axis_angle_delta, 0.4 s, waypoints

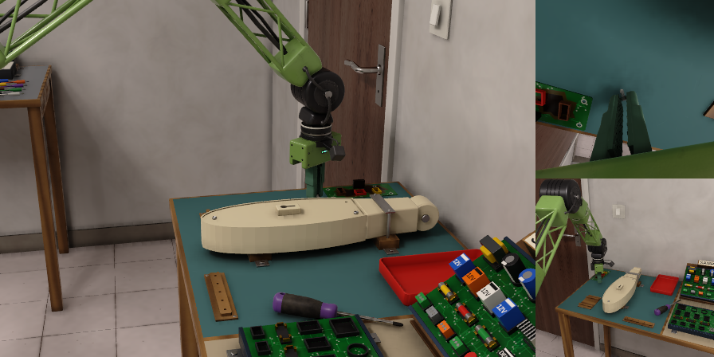R 956 144 815, 0 0 -100, -84 -55 0, 8. Base. Camera 583 -1248 1414, 18 92 -36, 98 -19 0

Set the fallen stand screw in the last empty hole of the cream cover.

position: 1.5 -6.4 4.7; rotation: 0.00 0.00 -1.00 25.4; gripper: 0.8
base: 0.0 0.0 0.0
